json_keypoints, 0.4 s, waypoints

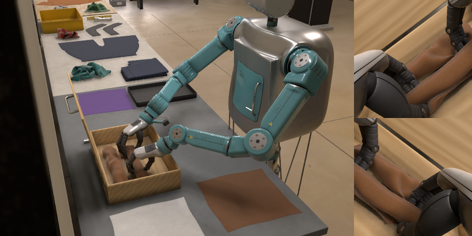R 602 -63 880, 24 21 -95, 96 10 26, 29, tips 15 25 124, 22 69 125, 4 69 125. L 600 58 880, 23 -20 -95, -96 10 -25, 29, tips 15 -25 124, 21 -69 125, 4 -69 125. Base. Camera 870 1188 1736, -31 -82 -48, -94 35 0
{"right": {"points": [574.0, -87.9, 993.4, 578.9, -65.2, 873.1, 625.8, -60.2, 885.9], "thumb": [14.9, 24.9, 124.1], "index": [21.6, 68.7, 125.1], "middle": [4.2, 68.7, 124.7]}, "left": {"points": [572.5, 83.0, 993.7, 576.3, 60.8, 873.3, 623.8, 56.1, 885.8], "thumb": [15.3, -25.0, 123.8], "index": [20.9, -69.2, 125.2], "middle": [3.9, -69.4, 125.5]}, "base": [0.0, 0.0, 0.000]}

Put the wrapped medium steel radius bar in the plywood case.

{"right": {"points": [575.0, -87.9, 994.4, 574.9, -65.8, 872.8, 631.7, -59.6, 888.3], "thumb": [14.9, 18.2, 124.0], "index": [20.7, 73.2, 125.1], "middle": [4.2, 73.2, 124.7]}, "left": {"points": [573.4, 82.9, 993.0, 570.8, 61.4, 870.9, 631.5, 55.3, 886.9], "thumb": [13.9, -14.8, 124.2], "index": [20.9, -73.5, 125.1], "middle": [3.9, -73.5, 125.4]}}
